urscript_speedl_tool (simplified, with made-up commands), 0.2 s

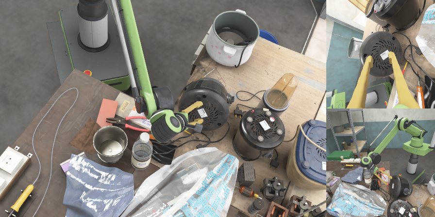R 286 1249 722, 57 57 59, 13 65 -75, 50. Camera 1429, 10 86 50, 99 -12 0

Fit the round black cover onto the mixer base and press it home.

speedl(in_tool([0.003, 0.179, 0.072, -0.30, -0.43, -0.01]), a=5)
rq_move(122)
